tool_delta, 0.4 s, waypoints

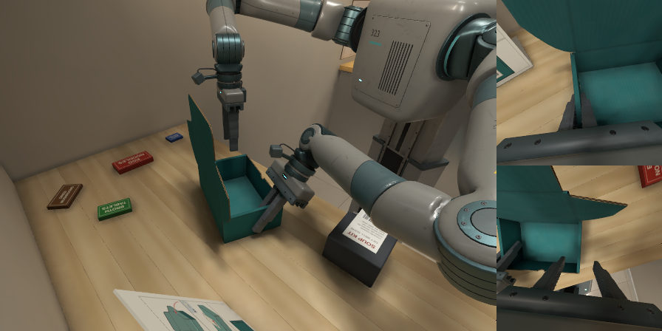R -46 380 673, 1 100 -5, -29 5 96, 70. L 32 494 440, -52 82 -22, -39 0 92, 9. Base. Camera 1405, 1 57 82, 100 -2 0

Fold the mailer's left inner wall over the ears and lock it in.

R495542496495500500500 L488433492509501487498 B500500500
